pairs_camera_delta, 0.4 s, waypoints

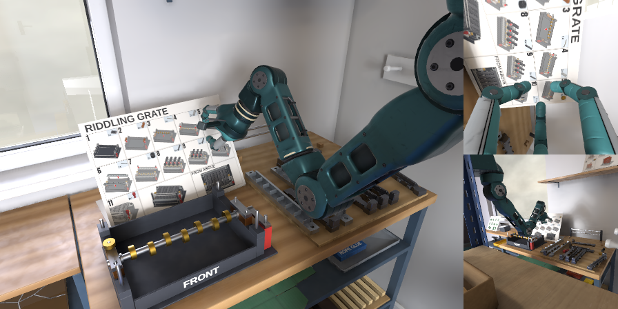R -52 -71 874, -50 9 86, 24 -94 24, 39, tips 0 -28 152, 24 14 152, -24 14 152. Base. Camera 562, -1 -89 -46

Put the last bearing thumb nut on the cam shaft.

position x=+56 y=-31 z=+53 rotation rx=+17.8 ry=+4.7 rz=-23.9 grip=-1 thumb thumb_x=+0 thumb_y=+0 thumb_z=+0 index index_x=+0 index_y=+0 index_z=+0 middle middle_x=+0 middle_y=+0 middle_z=+0
